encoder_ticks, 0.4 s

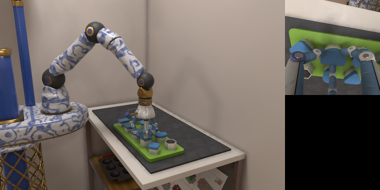R joints 42 42 -12 93 10 47 -128, 382 -390 73, -1 0 -100, 34 94 0, 43, tips 0 -28 146, 26 16 146, -26 15 146. Torso joints 581. Base. Camera -75 -1296 542, 43 86 -27, 90 -44 0
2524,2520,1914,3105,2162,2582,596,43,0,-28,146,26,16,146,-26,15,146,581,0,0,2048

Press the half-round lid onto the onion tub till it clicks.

2522,2524,1914,3103,2160,2582,599,28,0,-14,141,4,7,137,-3,5,136,581,0,0,2048
